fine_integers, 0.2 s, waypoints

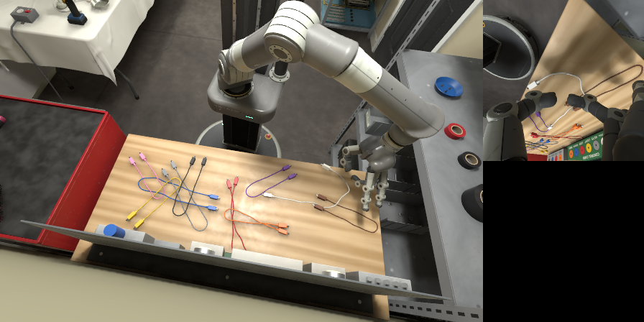R 319 500 920, 20 -20 -96, 79 61 4, 16, tips 0 -23 157, 30 122 159, 0 16 158, -30 120 161. Base. Camera 760 216 1666, -45 -11 -89, -30 95 3
31947,49956,92032,12723,25675,-1335,1649,0,-2340,15662,3034,12174,15915,0,1639,15788,-3034,11979,16134,0,0,0

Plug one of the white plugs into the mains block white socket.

31218,49186,91924,15726,23685,-2143,1934,0,-2260,15758,3034,12439,15702,0,2013,15969,-3034,12272,15838,13,0,3
